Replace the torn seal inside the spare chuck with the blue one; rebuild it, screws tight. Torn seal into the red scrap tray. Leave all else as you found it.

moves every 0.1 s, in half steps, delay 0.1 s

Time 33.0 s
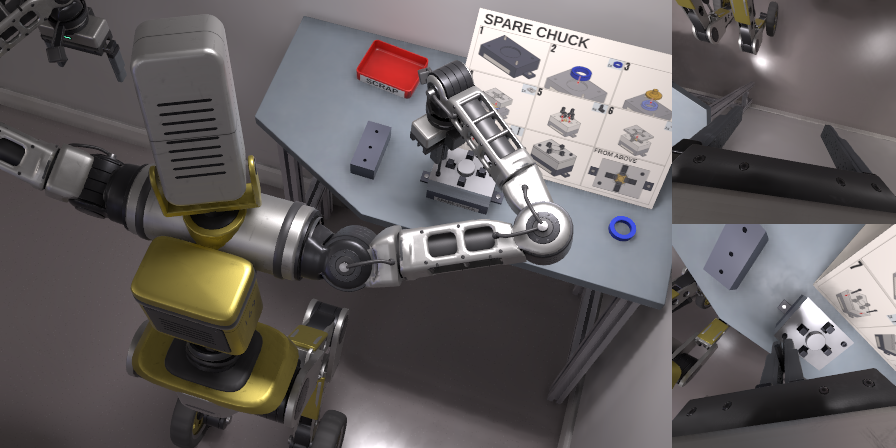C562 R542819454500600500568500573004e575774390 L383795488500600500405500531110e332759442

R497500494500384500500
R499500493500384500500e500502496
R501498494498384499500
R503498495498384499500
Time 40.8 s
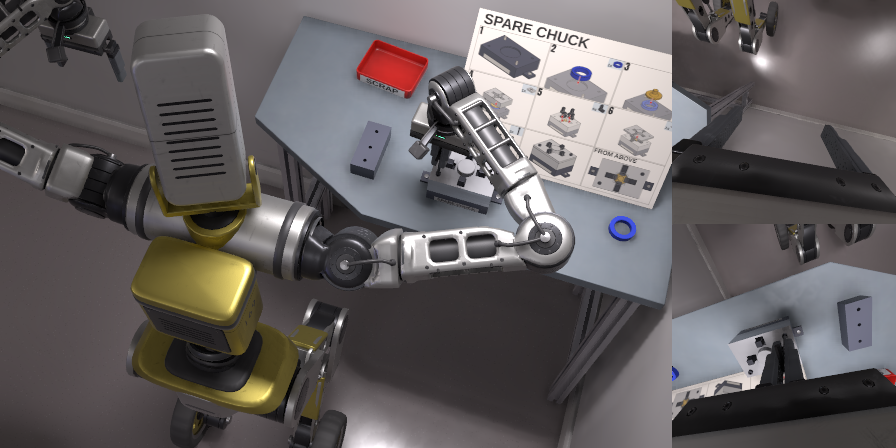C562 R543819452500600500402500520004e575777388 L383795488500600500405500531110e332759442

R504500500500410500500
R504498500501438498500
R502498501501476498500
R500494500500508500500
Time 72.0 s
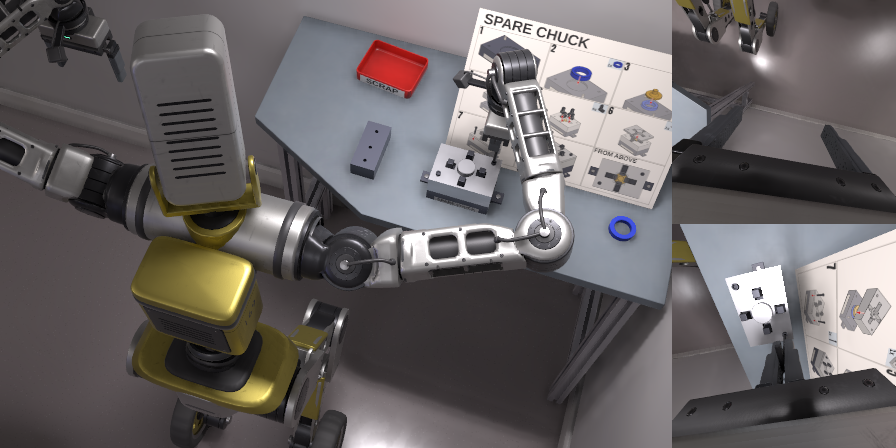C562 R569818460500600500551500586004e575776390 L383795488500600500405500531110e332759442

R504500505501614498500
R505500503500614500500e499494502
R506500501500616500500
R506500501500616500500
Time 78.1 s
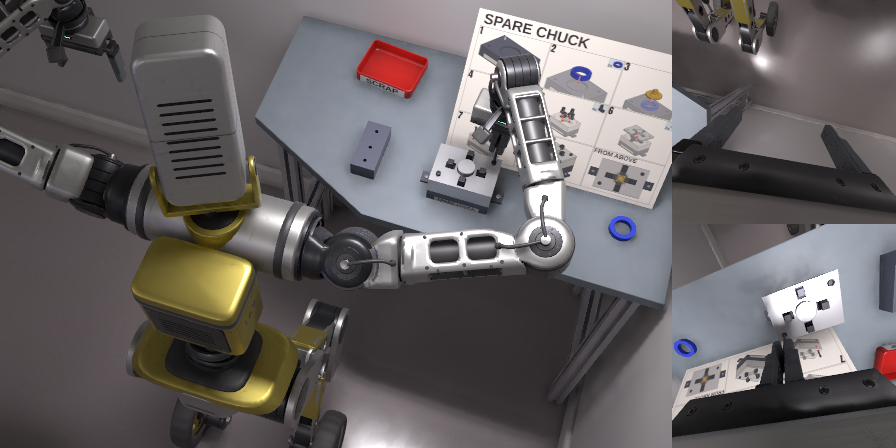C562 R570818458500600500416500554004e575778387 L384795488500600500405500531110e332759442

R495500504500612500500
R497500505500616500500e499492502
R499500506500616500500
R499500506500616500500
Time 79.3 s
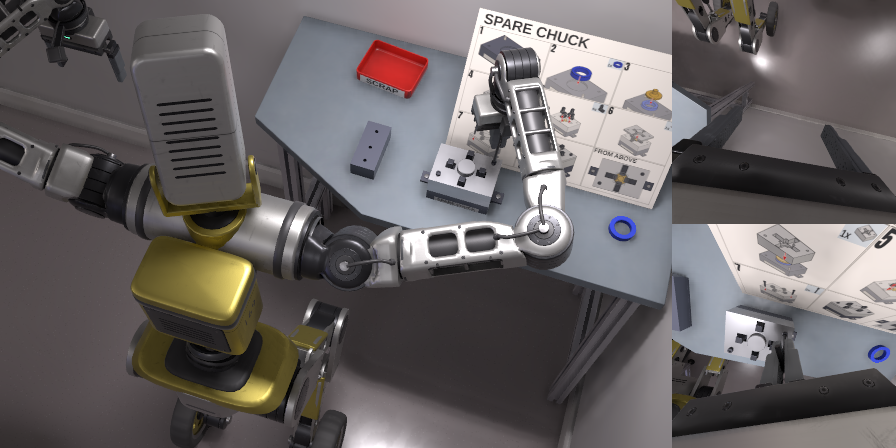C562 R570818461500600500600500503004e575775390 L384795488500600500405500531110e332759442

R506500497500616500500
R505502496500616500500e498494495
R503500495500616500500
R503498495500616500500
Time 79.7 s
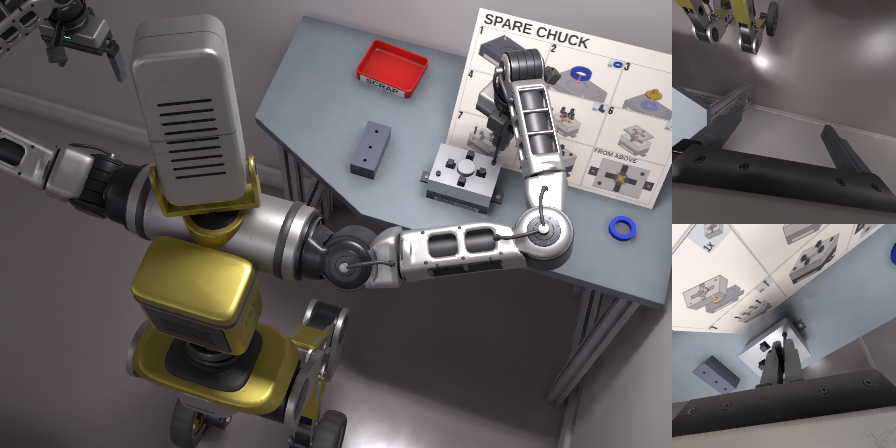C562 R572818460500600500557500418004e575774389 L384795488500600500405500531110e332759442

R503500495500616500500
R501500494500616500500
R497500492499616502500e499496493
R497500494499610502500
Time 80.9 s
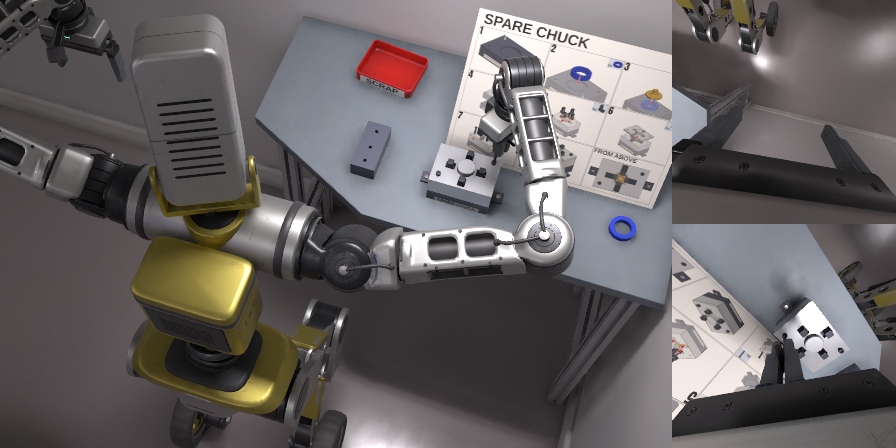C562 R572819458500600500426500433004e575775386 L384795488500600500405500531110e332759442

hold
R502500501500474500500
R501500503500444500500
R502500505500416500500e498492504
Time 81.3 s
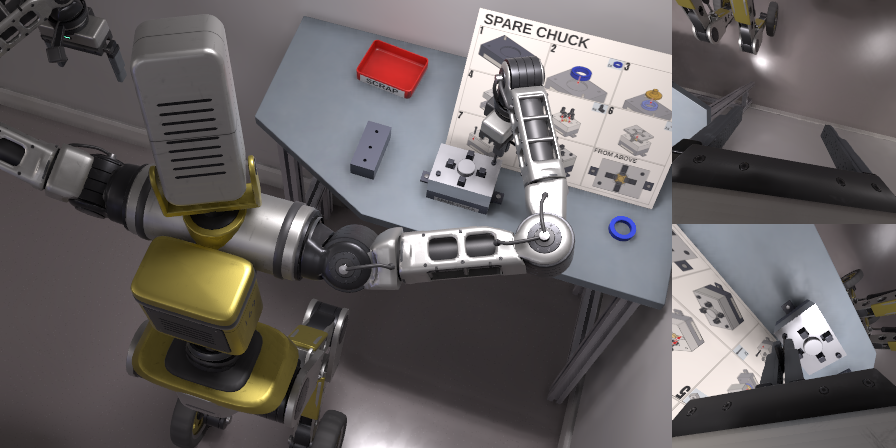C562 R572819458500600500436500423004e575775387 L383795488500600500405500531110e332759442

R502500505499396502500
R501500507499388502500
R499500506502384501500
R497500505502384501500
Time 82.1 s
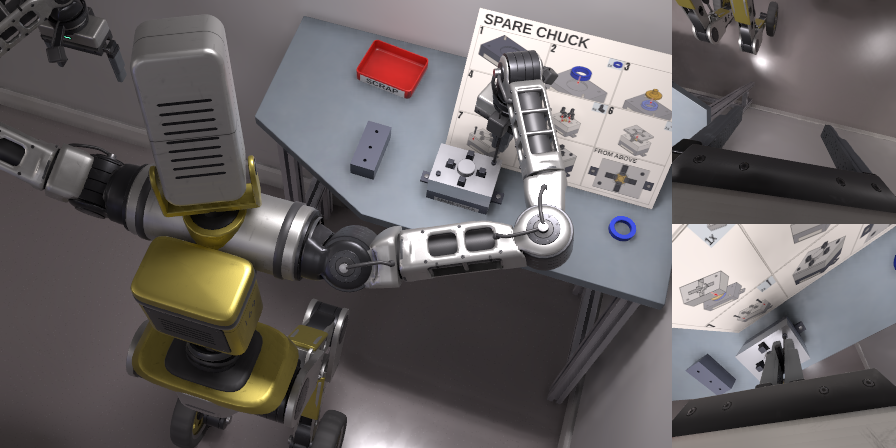C562 R571819461500600499589499455004e575775390 L384795488500600500405500531110e332759442

R493498501501384503500
R493498501502384501500
R492498498500384500500e499496497
R493498496500384500500
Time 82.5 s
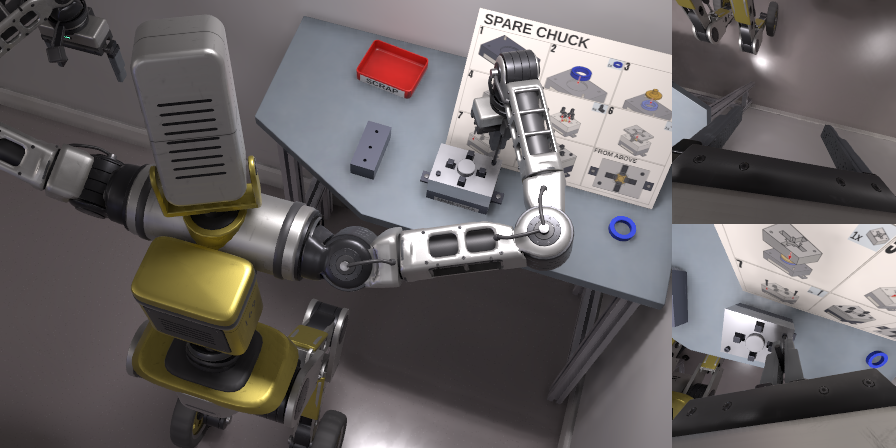C562 R570819461500600500595500531004e575776390 L384795488500600500405500531110e332759442

R493498496499384502500
R496498495499384502500
R497498494499384502500
R498498495502384501500e500502491
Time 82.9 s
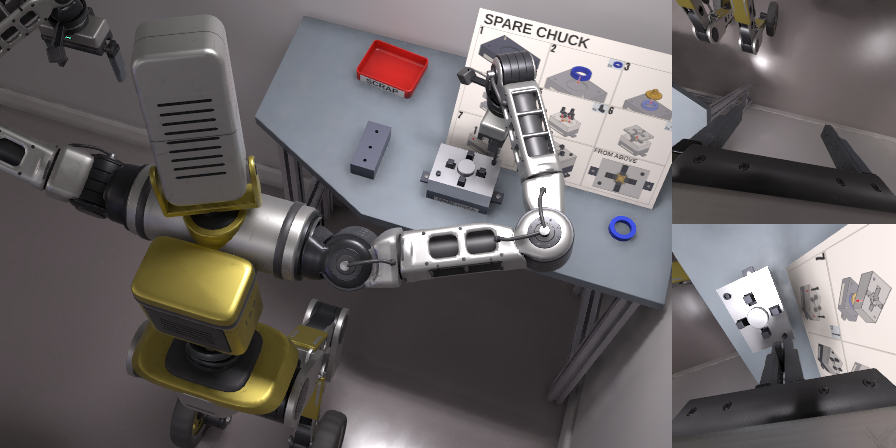C562 R569819460501600500536500593004e575776389 L384795488500600500405500531110e332759442

R499498493502384501500
R501498494500384500500
R503500495500384500500
R503500495500384500500
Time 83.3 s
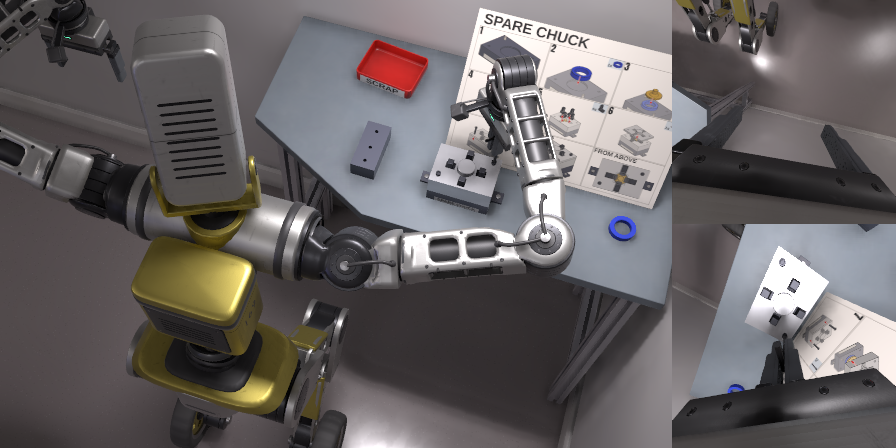C562 R569819458500600501450500587004e575778388 L384795488500600500405500531110e332759442

R505500496500388500500e500500496
R504500497498408499500
R503500499498436499500
R503498499500476500500
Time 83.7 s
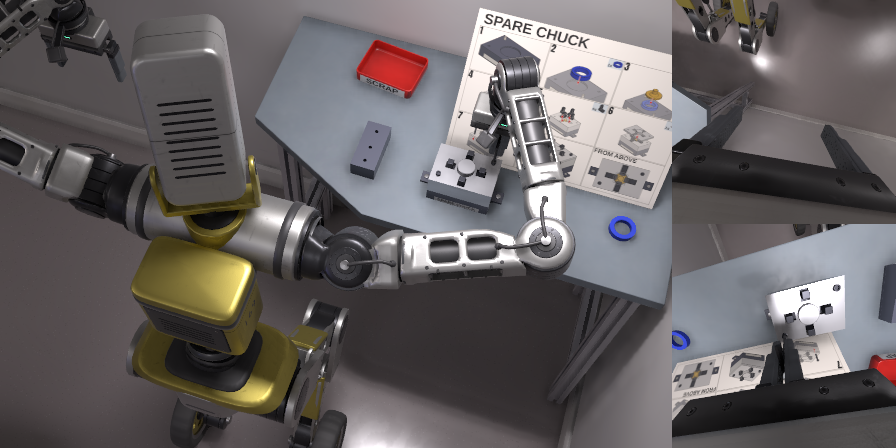C562 R570819458500600500404500529004e576778387 L383795488500600500405500531110e332759442

R500494500500508500500
R500492500500516500500
R500492500
R500496500500504500500
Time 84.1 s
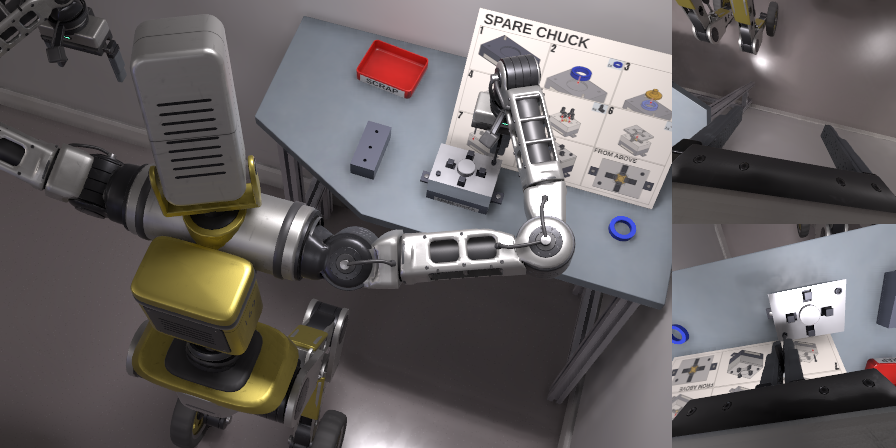C562 R570817457500600500404500530004e576778387 L383795488500600500405500531110e332759442

hold
R500500500
hold
R500496500
R500482500
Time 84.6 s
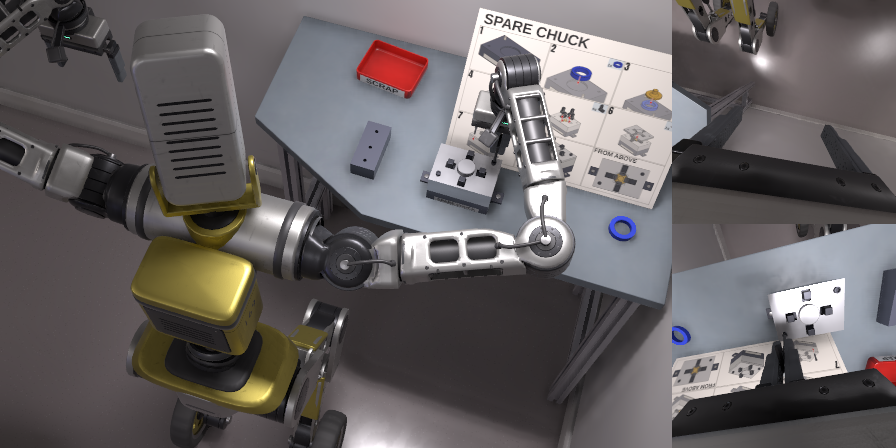C562 R570817457500600500405500531004e576778387 L384795488500600500405500531110e332759442

R493466501500504500500
R469460504500522500500
R441462510500544500500
R413482515500564500500e491466525
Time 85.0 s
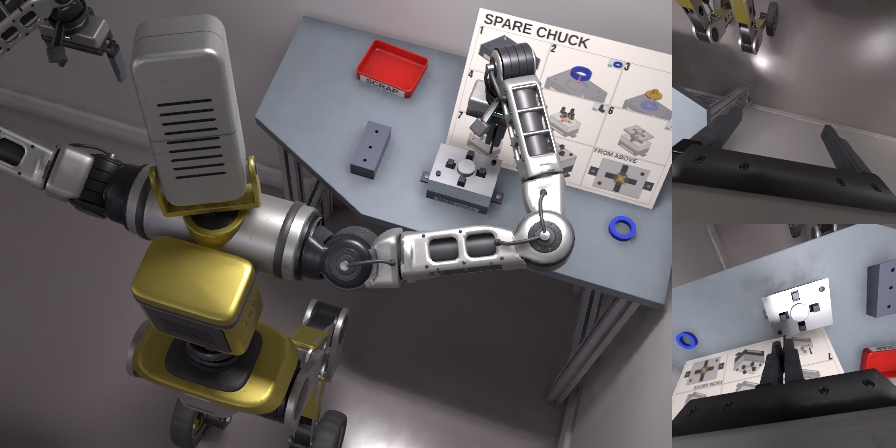C562 R565810458500600500409500542004e575776389 L384795488500600500405500531110e332759442

R395504520500578500500
R389512519499584502500
R386514519501584503500
R386514519502584501500e476456555
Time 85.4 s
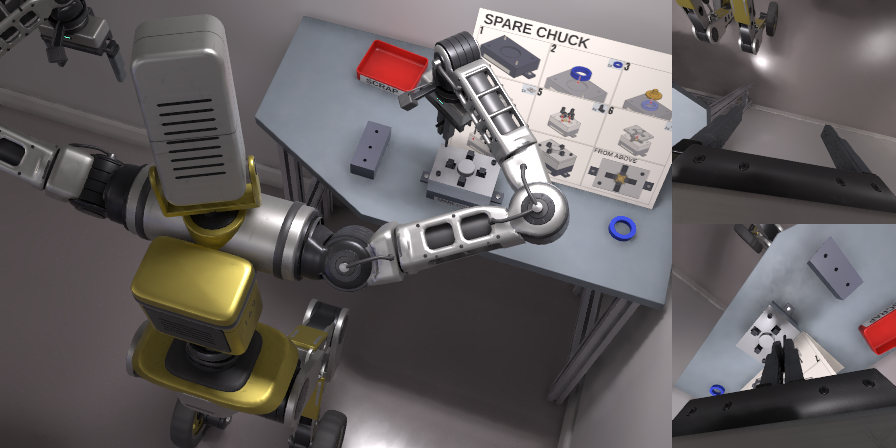C562 R539811463501600500455501589004e572767400 L384795488500600500405500531110e332759442

R386514519502586501500e467448559
R389514519501584503500e459450565
R393516519501580503500e455454564
R417530516501564503500e461470554
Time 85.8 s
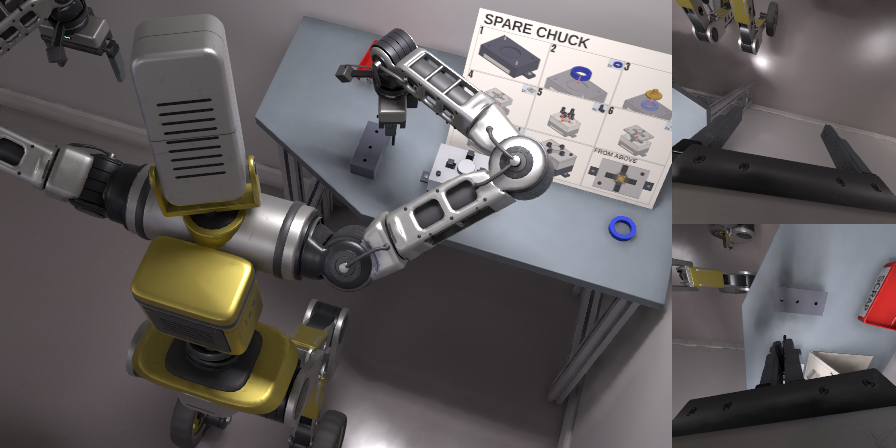C562 R518813466501600500509500600004e566758410 L383795488500600500405500531110e332759442

R445544510502542501500
R472544506502520501500
R490536502499506502500
R498520499
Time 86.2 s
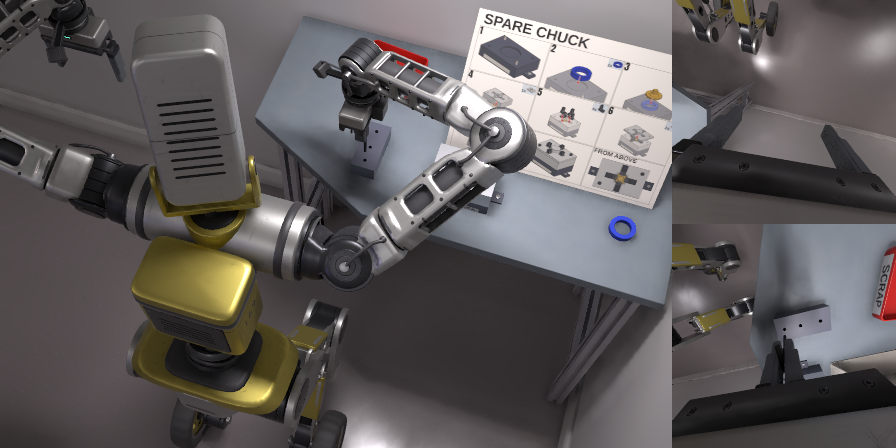C562 R507822468501600500536500593004e559754420 L383795488500600500405500531110e332759442

R500506500
hold
hold
R502512501
R502522501
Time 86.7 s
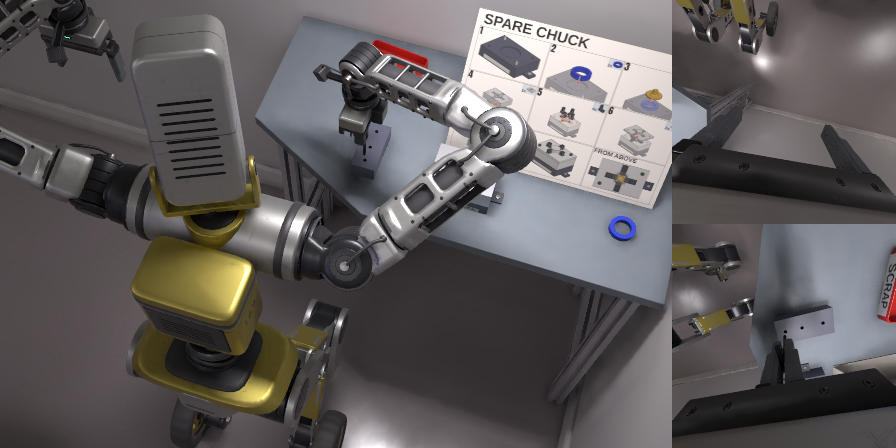C562 R507824468500600499536500593004e560755421 L383795488500600500405500531110e332759442

R500524500
R500520500
R500516500
R500512500
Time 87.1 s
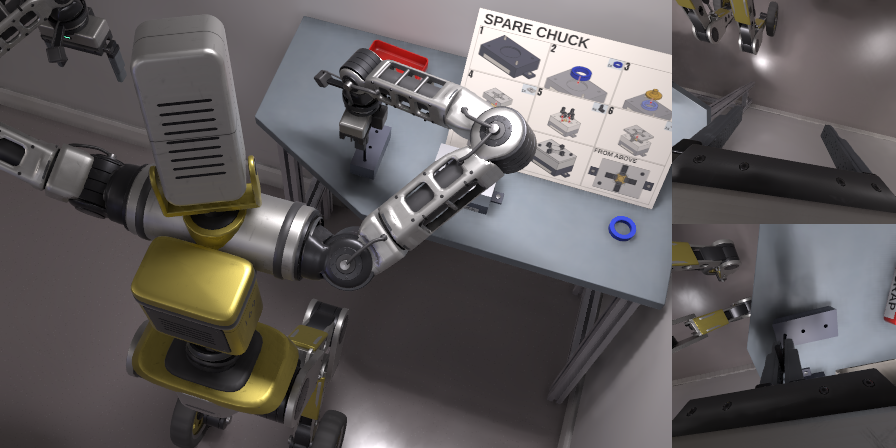C562 R507828468500600499536501593004e560757422 L383795488500600500405500531110e332759442

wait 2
R500500500
hold
R500502500
R500512500
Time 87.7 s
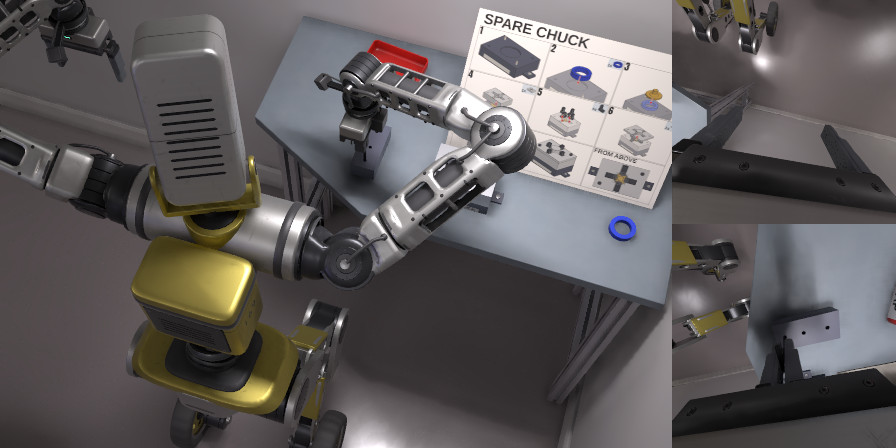C562 R507830468500600499536500593004e560758422 L383795488500600500405500531110e332759442

R500524500
R500530500
R500526500
R500514500e495498504
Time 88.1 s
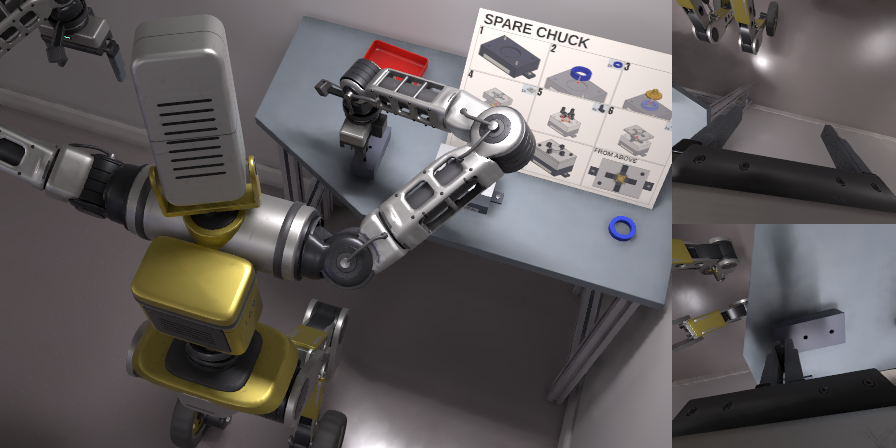C562 R507836468500600499536500593004e560760424 L384795488500600500405500531110e332759442

hold
hold
R500500500500500500526
hold
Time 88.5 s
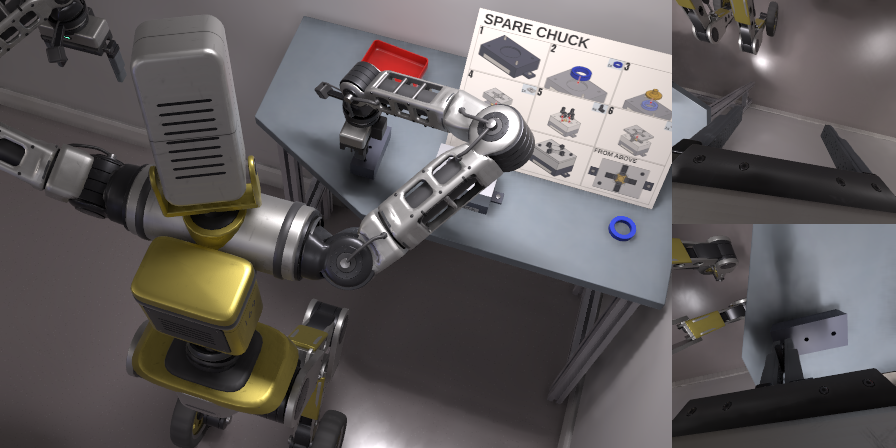C562 R507836468500600499536500593004e560759424 L383795488500600500405500531110e332759442

hold
hold
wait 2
R500484500
R500462500
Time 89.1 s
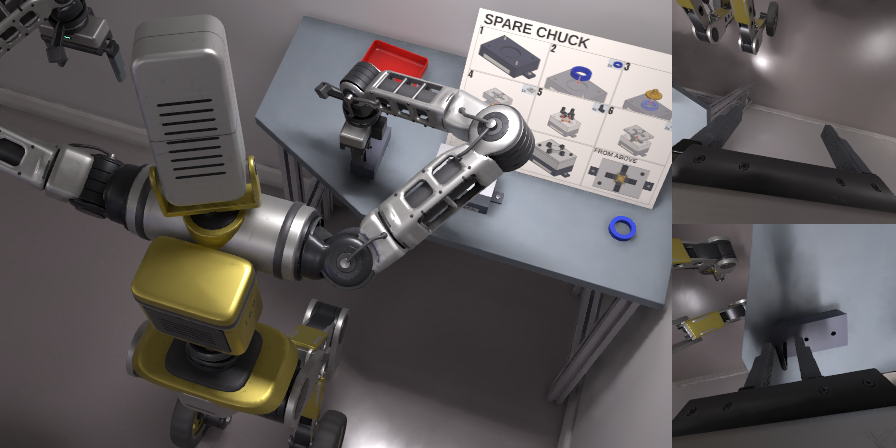C562 R507836468500600499536501593030e560759424 L383795488500600500405500531110e332759442

R500440500
R504428500500500500509
R523428494
R549440487500500500530
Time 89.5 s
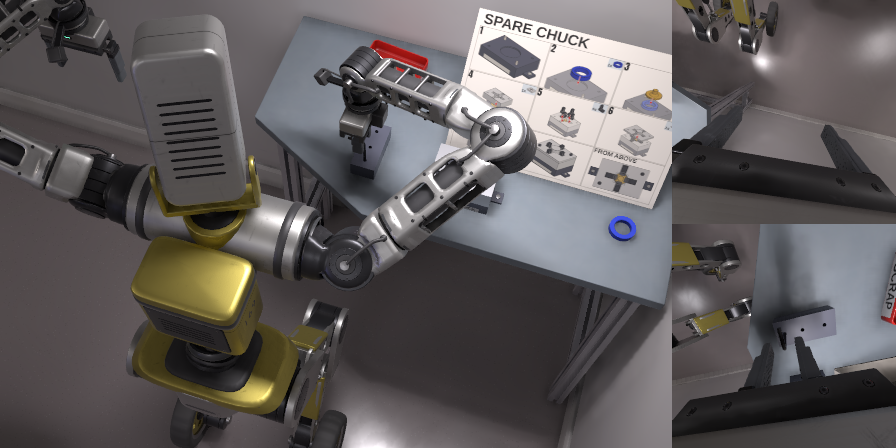C562 R508822468500600500536500593030e561755418 L383795488500600500405500531110e332759442

R580462481500498500500e534514434
R603484475500498500540e540530424
R611492472500498500532e541544422
R613494473498498499530e534546427
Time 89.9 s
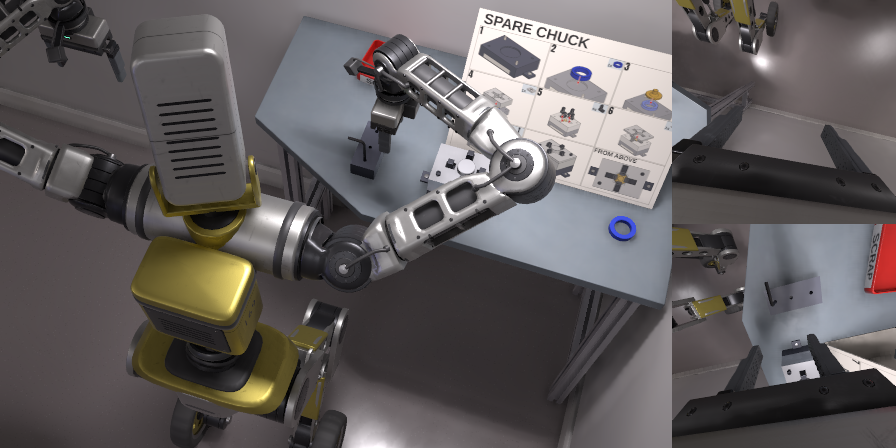C562 R524815464500600500535500594071e567759406 L383795488500600500405500531110e332759442

R615494474499498497500e525544434
R609496473499498497509e519544442
R588514478e513540457
R562534485e510532469
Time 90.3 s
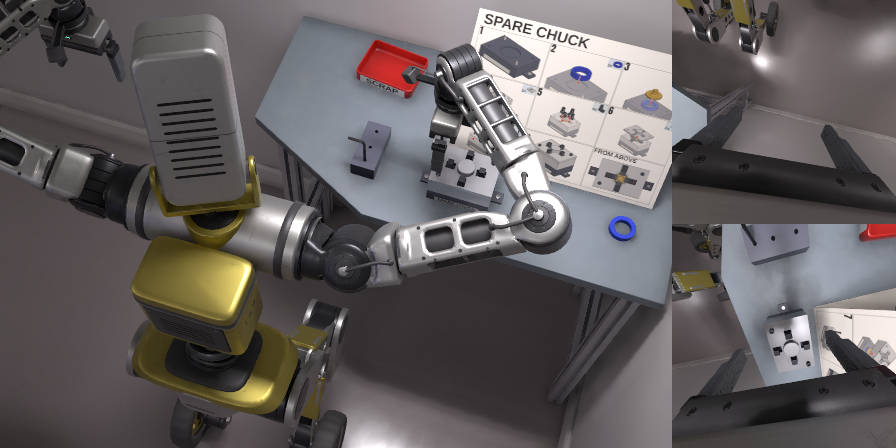C562 R551814458500600500533500594110e574771389 L384795488500600500405500531110e332759442

R532540494
R510536498500500500500
R502520501
R500506500
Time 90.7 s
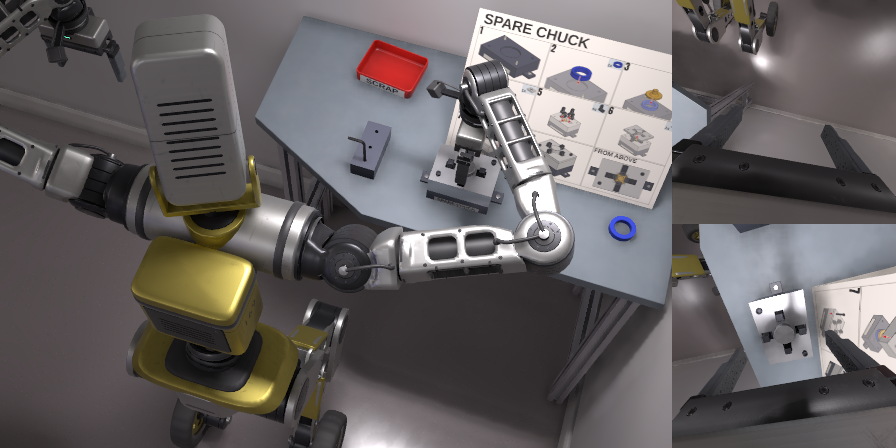C562 R557821456500600500533500594110e575775387 L383795488500600500405500531110e332759442

hold
hold
R500518500
R500536500
R500548500
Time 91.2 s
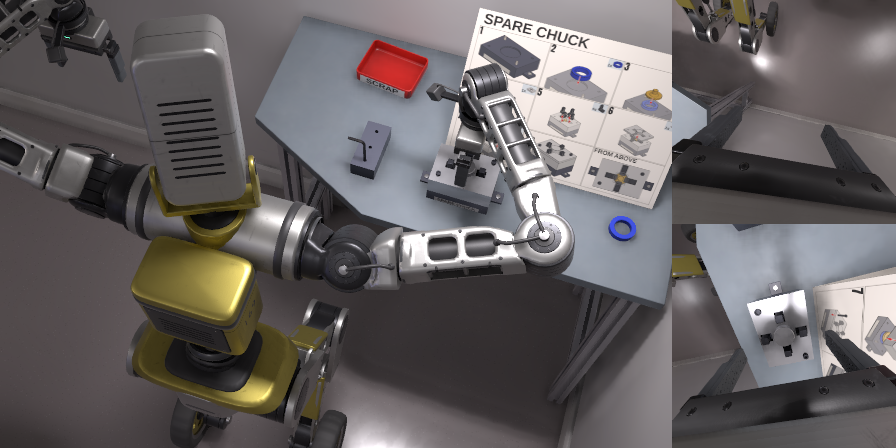C562 R557825456500600500533500594110e575776386 L383795488500600500405500531110e332759442

R500552500500500500491e504524500
R500552500
R500546500500500500491
R500538500
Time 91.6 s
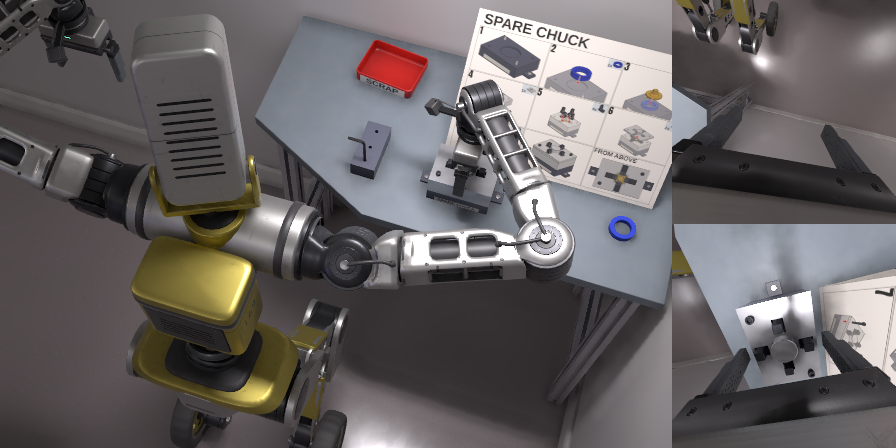C562 R557836456500600500533500594096e576780387 L384795488500600500405500531110e332759442

R500530500
R500516500
R500506500
hold
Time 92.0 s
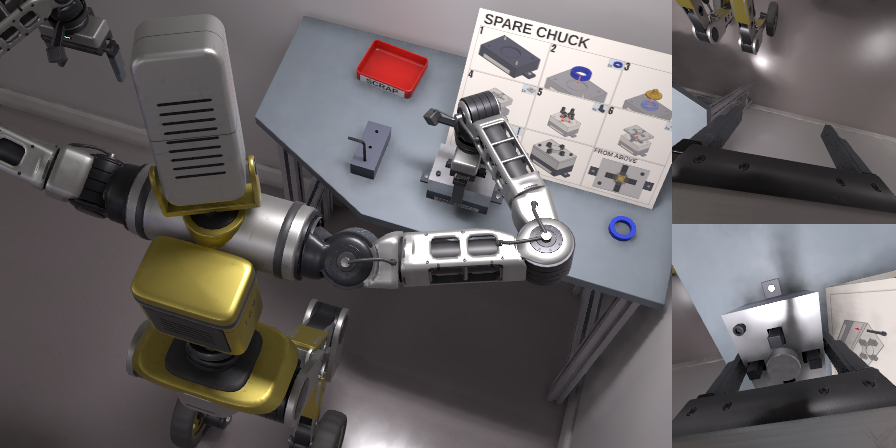C562 R557841456500600500533500594096e576781387 L384795488500600500405500531110e332759442

R500500500500500500460
R500498500500500500460
R500498500500500500460
R500498500500500500490
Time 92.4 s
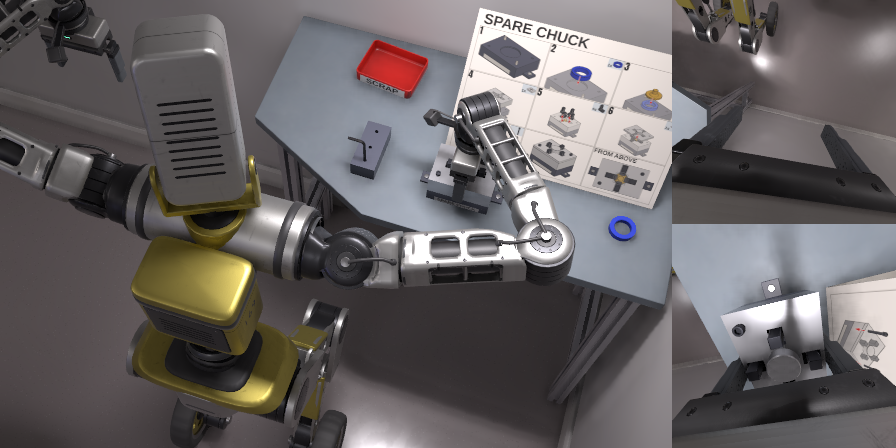C562 R557841456500600500533500594087e576781387 L384795488500600500405500531110e332759442

R500498500500500500490
R500498500500500500490
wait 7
R500496500
hold
hold
R500480500
R500458500
R500432500
R506412497
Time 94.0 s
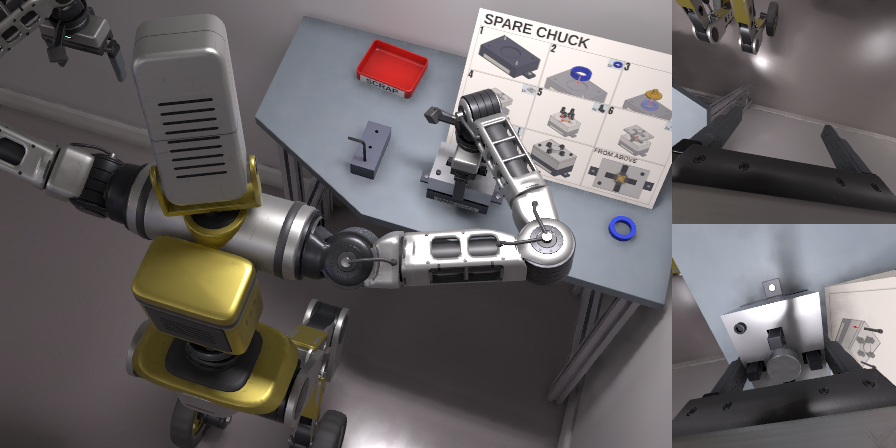C562 R557838456499600499533501594087e576781387 L384795489500600500405500531110e332759442

R530422486
R554448474
R572476466
R579494462
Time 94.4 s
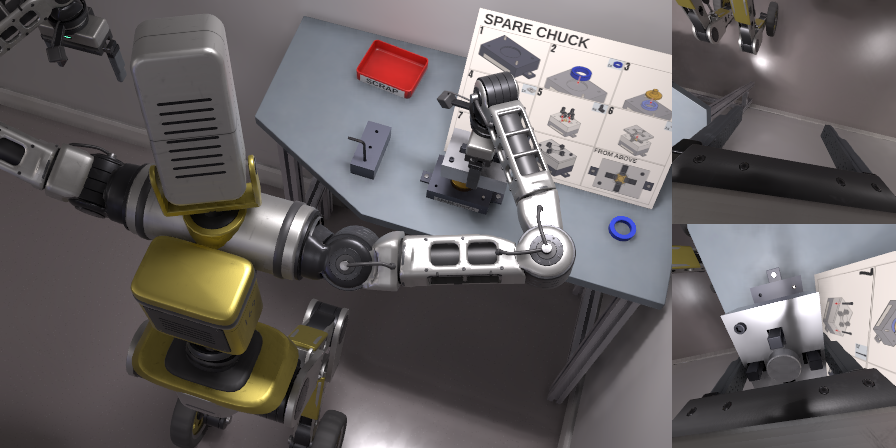C562 R564824453500600500533501594087e576781383 L384795488500600500405500531110e332759442

R579508462
R576518463
R573528464
R570536465
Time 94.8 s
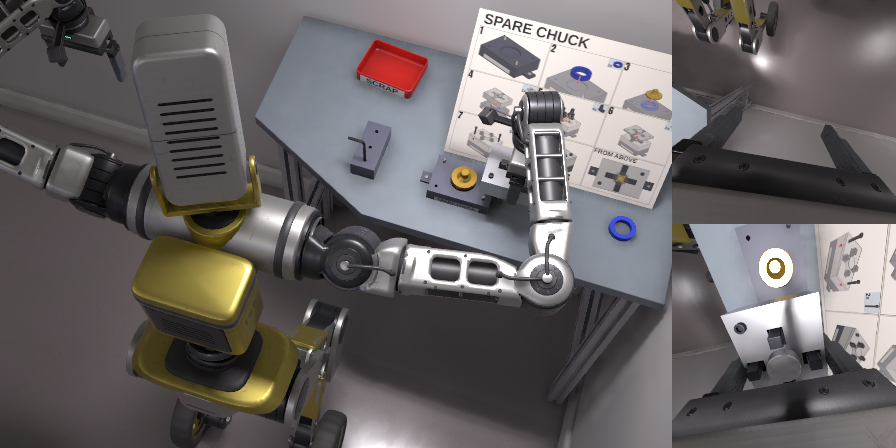C562 R581827445499600500533501594087e575788375 L384795488500600500405500531110e332759442

R560542471
R545546478
R524540488
R509528496501500498500
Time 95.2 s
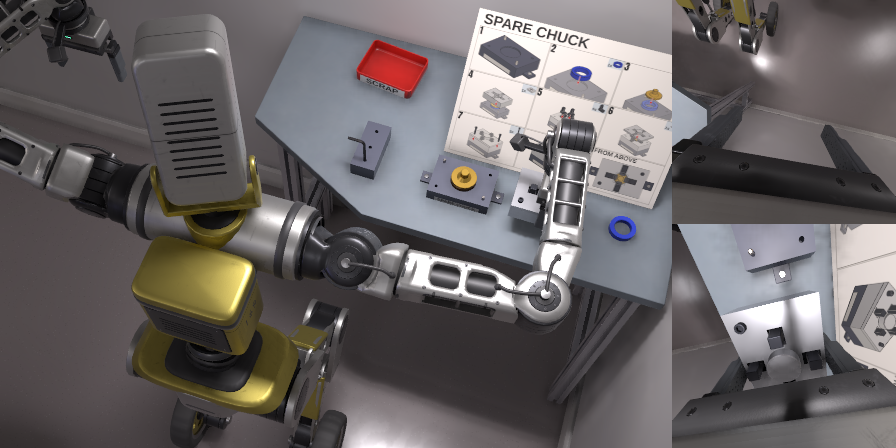C562 R595838438499600500533501594087e574792370 L384795488500600500405500531110e332759442

R502510501
hold
hold
hold
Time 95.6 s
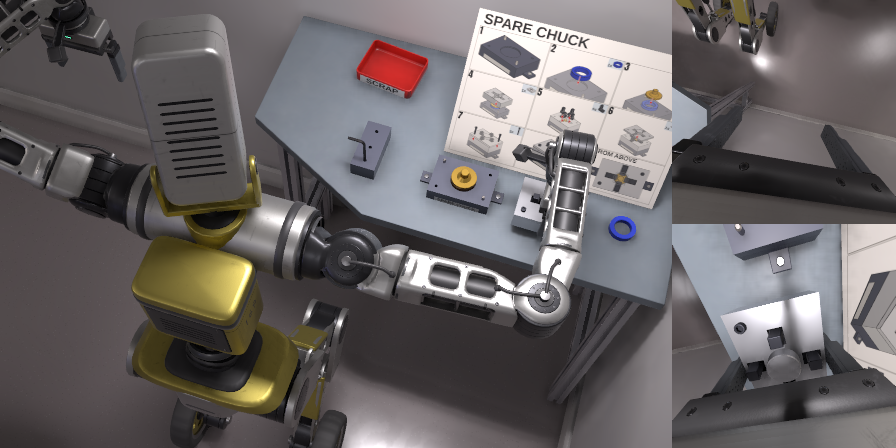C562 R596843437500600500533500594087e574793369 L384795488500600500405500531110e332759442

hold
R497504501
R497518501
R496518498
R498510499
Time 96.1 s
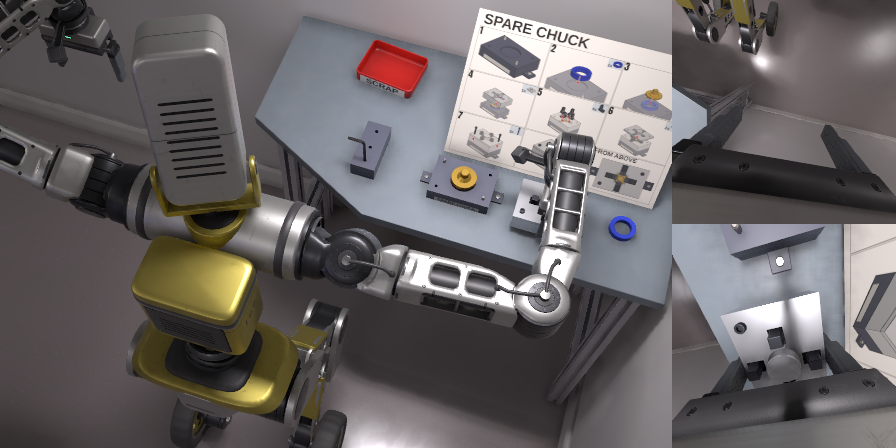C562 R596846438500600500533500594087e574793369 L384795488500600500405500531110e332759442

R498504499
R500502500
R498498499
hold
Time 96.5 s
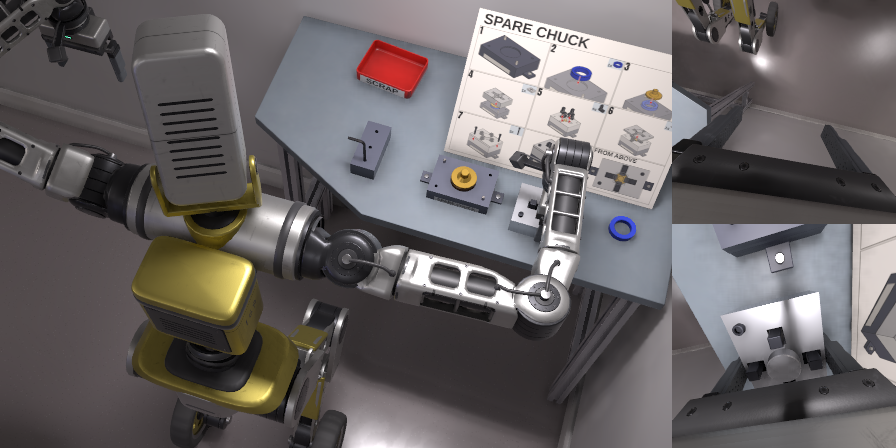C562 R596849438500600500533500594087e574793369 L384795488500600500405500531110e332759442

hold
hold
R500492500
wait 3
R498498499500500500519
hold
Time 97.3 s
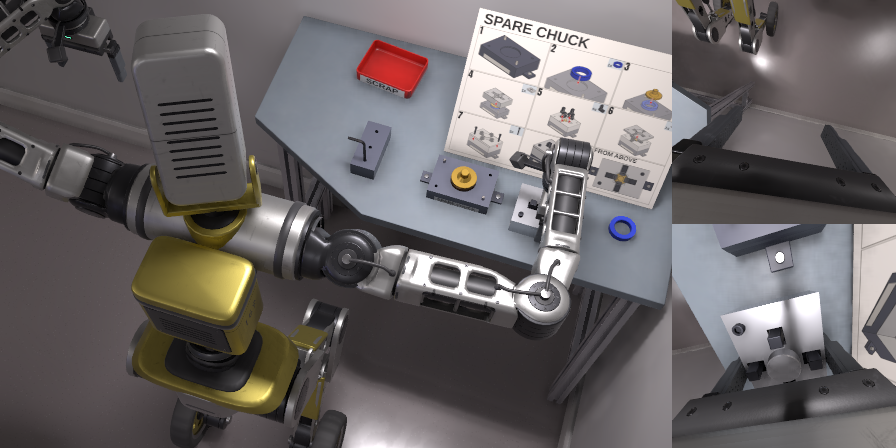C562 R596849438500600500533500594104e574793369 L384795488500600500405500531110e332759442

R498502499
hold
hold
hold
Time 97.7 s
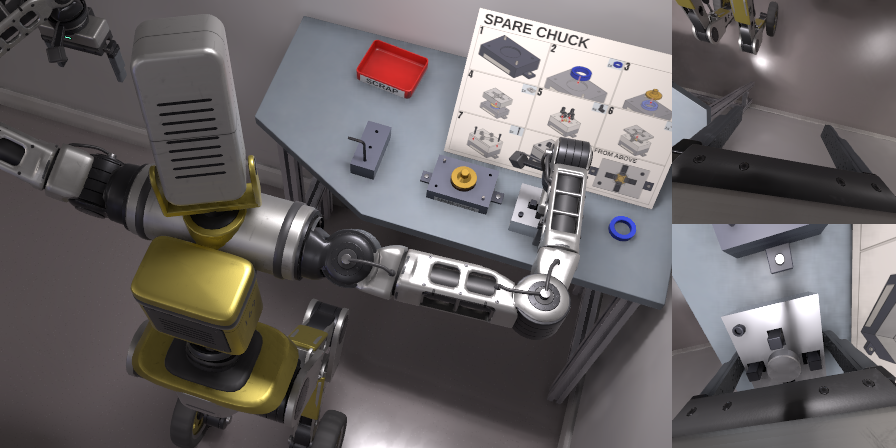C562 R596849438500600500533500594106e574793369 L384795488500600500405500531110e332759442

hold
hold
R501502498
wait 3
R500486500
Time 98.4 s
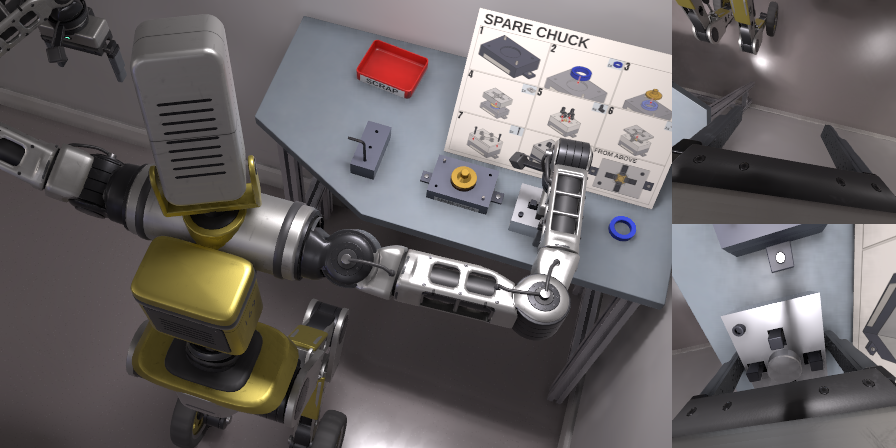C562 R596849437500600500533500594106e574793369 L383795488500600500405500531110e332759442

R500468500
R500448500
R497432501500500500497
R490426506500500500497
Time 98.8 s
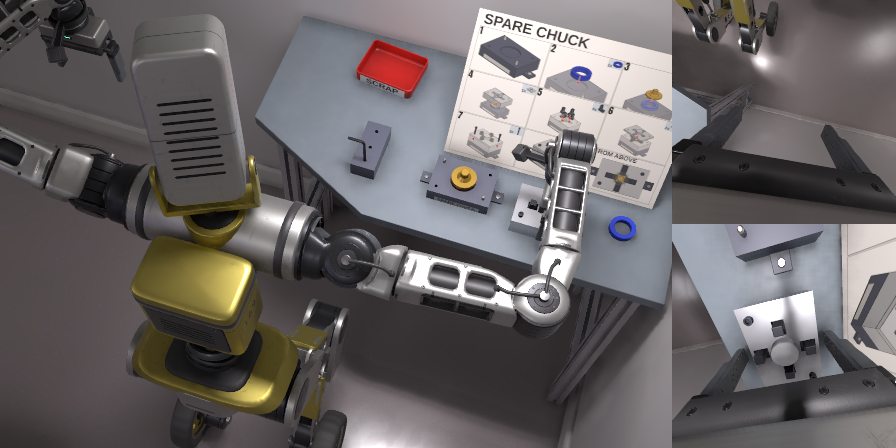C562 R596838437500600500533500594103e574792369 L384795488500600500405500531110e332759442

R476430512500500500489
R448444527
R421458538500500500488
R409468545
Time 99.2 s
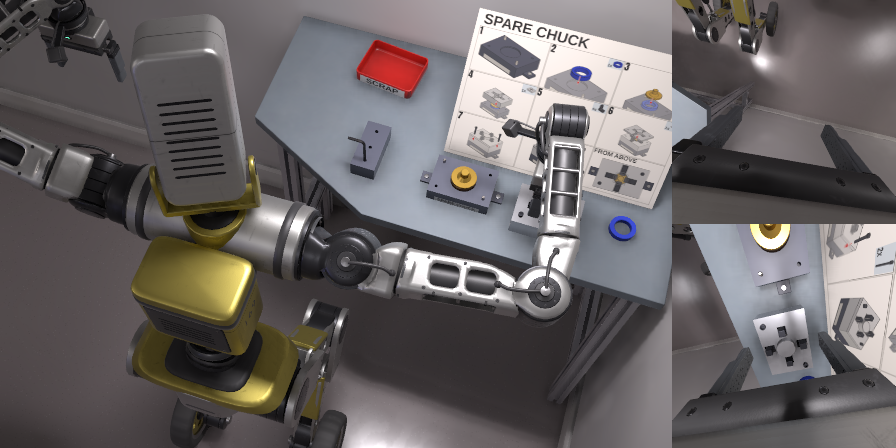C562 R587826442500600500533500594080e575790372 L384795488500600500405500531110e332759442

R404472545500500500488
R406472546e504464549
R410478543499500502494e501458550
R428500534
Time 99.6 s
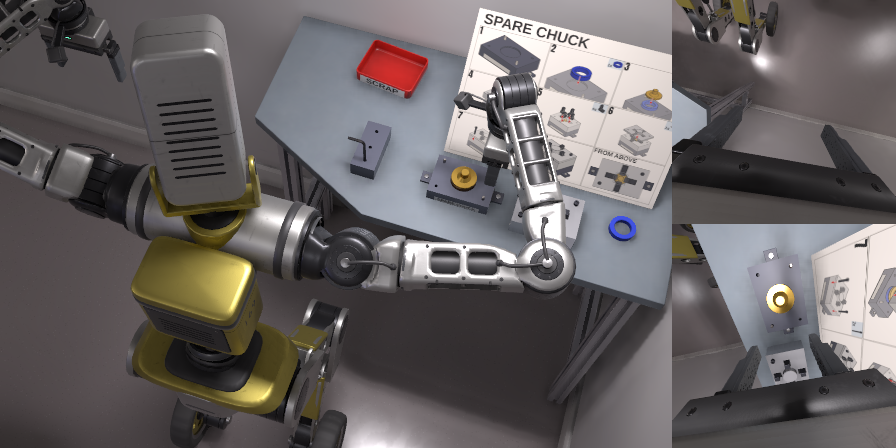C562 R566820452501600500533500594062e576784381 L383795488500600500405500531110e332759442

R449524525
R475534514
R493530505
R500518500
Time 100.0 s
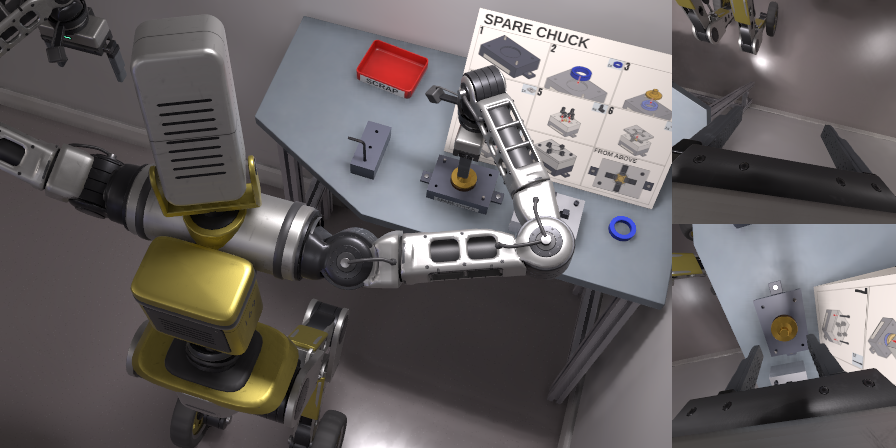C562 R557825456500600500534500594062e576780387 L383795488500600500405500531110e332759442

hold
hold
hold
R500514500500500500482
R500530500500500500469
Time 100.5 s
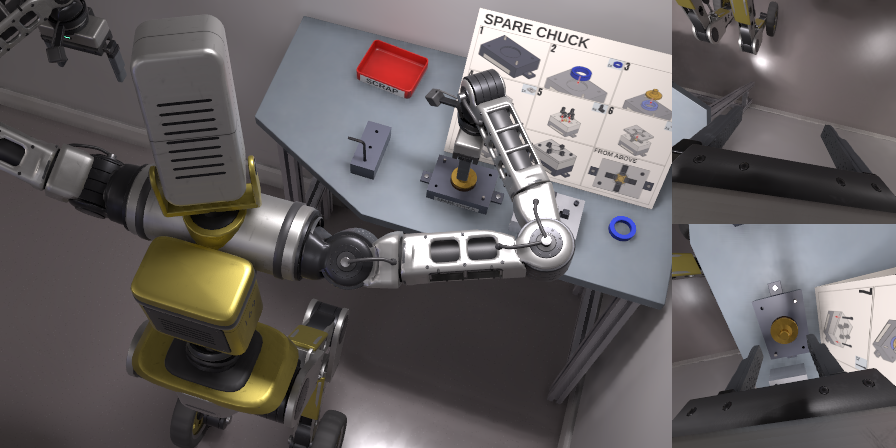C562 R557826456500600500534500594062e576781387 L383795488500600500405500531110e332759442

R500538500
R500536500500500500495
R500532500
R500526500
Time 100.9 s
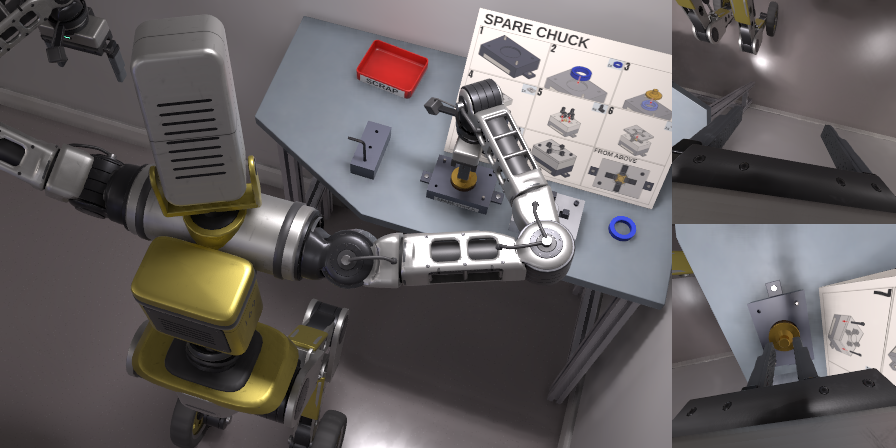C562 R557834456500600500533500594025e576782387 L383795488500600500405500531110e332759442

R500516500
hold
hold
R500498500500500500475
